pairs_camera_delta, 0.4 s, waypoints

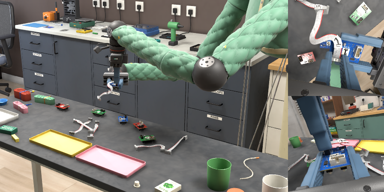R -128 -44 1806, -1 35 -94, -100 0 1, 39. L -116 -68 1784, -4 94 33, 3 -33 94, 16. Camera 1521, 0 -94 -34

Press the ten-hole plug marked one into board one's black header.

R: position x=+0 y=-4 z=-1 rotation rx=-0.8 ry=+0.0 rz=-0.2 grip=-10 | L: position x=+0 y=+12 z=+4 rotation rx=-0.1 ry=+0.0 rz=+0.0 grip=-16
